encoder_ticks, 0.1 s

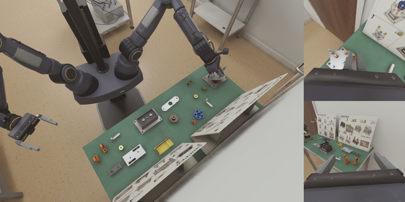R joints 36 4 -13 116 68 79 40, 406 -313 213, 68 71 -20, 73 -67 11, 110. L joints 105 31 80 104 -93 41 -117, 405 617 98, 45 50 -74, 74 -67 0, 11. Torso joints 472. Base. Camera 777 53 890, -43 15 -89, 41 91 -4
2463,2095,1902,3368,2825,2942,2508,110,3237,2406,2960,3226,992,2518,713,11,472,0,0,2048

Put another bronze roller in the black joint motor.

2463,2095,1902,3368,2825,2942,2508,110,3232,2410,2952,3229,980,2515,723,0,472,0,0,2048
